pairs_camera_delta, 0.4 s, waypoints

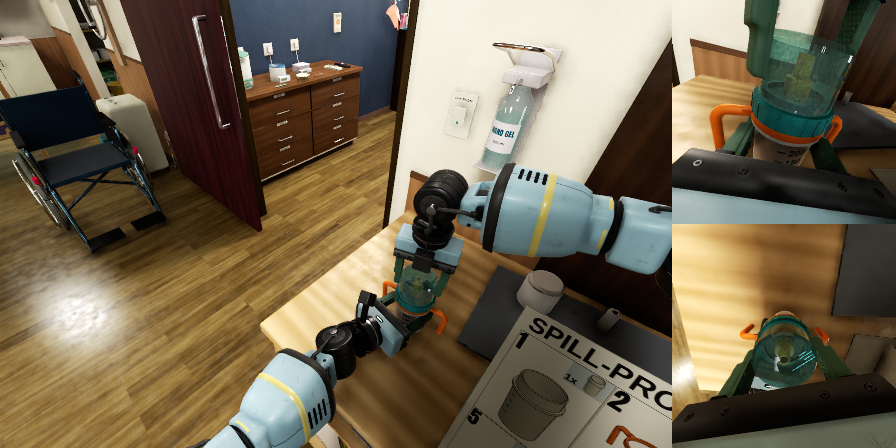R 166 118 622, -1 77 63, 91 27 -32, 72. L 169 176 670, 81 -28 51, 58 51 -64, 65. Base. Camera 621, 0 -78 -63

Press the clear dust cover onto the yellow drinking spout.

R: position x=+0 y=+0 z=+0 rotation rx=+0.2 ry=+0.0 rz=+0.0 grip=+15 | L: position x=+0 y=+0 z=+0 rotation rx=-0.1 ry=-0.5 rz=-0.2 grip=+19 | base forward=+0 left=+0 turn_left=+0.0
